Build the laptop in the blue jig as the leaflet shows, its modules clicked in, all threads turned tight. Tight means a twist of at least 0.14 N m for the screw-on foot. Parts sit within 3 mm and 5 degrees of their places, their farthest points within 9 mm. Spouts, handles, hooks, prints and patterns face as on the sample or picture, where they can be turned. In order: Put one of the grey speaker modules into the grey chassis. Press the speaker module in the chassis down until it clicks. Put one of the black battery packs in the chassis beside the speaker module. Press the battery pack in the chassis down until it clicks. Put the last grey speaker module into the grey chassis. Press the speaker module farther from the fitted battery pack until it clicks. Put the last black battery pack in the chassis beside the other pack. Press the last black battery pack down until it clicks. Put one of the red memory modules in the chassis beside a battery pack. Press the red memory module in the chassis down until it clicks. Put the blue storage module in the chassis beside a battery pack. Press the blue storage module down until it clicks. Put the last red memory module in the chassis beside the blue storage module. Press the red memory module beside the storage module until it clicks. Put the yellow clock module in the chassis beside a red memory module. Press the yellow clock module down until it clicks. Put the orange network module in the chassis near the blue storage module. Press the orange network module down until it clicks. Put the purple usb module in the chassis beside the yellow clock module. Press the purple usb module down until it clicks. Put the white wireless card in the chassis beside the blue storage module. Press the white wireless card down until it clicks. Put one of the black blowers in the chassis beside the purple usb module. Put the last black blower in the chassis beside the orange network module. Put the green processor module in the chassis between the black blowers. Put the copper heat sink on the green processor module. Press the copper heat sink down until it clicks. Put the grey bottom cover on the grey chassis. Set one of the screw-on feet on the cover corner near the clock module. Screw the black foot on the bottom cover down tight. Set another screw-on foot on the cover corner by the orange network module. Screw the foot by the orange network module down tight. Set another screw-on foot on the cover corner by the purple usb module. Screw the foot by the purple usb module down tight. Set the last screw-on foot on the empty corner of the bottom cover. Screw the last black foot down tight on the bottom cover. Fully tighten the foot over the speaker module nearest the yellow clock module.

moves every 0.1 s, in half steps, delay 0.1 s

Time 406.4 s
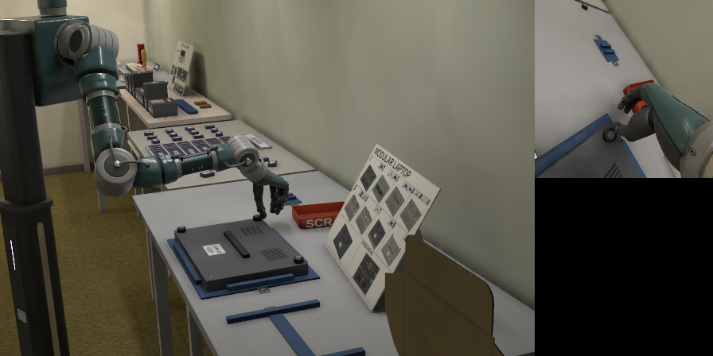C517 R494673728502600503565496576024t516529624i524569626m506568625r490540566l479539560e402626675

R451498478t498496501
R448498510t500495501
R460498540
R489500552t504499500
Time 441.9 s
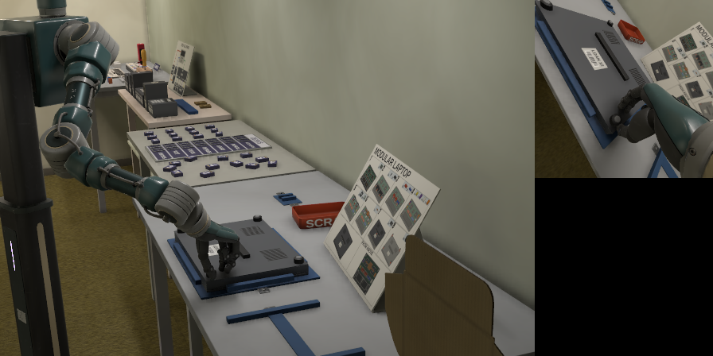C517 R464673634503600502565496576031t509522624i524568625m506569625r490540566l478539559e379606653

R524500547t506502500
R545500524t503503500
R550500492t501503500
R533500465t498503500
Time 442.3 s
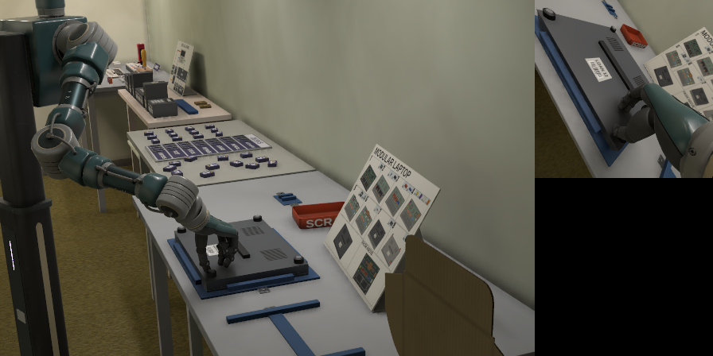C517 R468673642502600502565497576030t519523625i524568625m506569625r490540566l478539559e383607653

R506500451t496501500
R473500460t495498500
R449500480t497495500
R443500510t499494501
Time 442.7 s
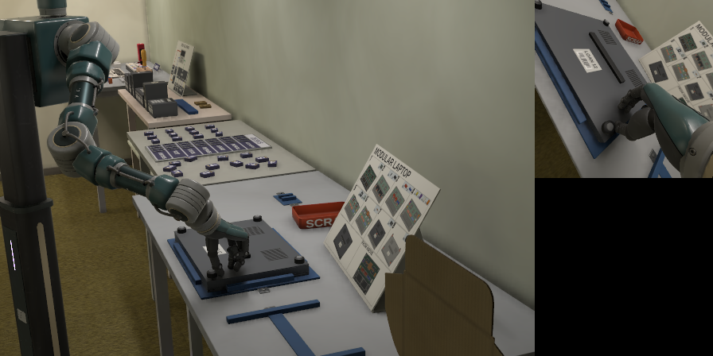C517 R469673634503600502565496576024t513529624i524568625m506569625r490540566l478539559e384606652

R457498537t503494501
R487498551t506498501
R524500547t505502500
R545500524t503504500
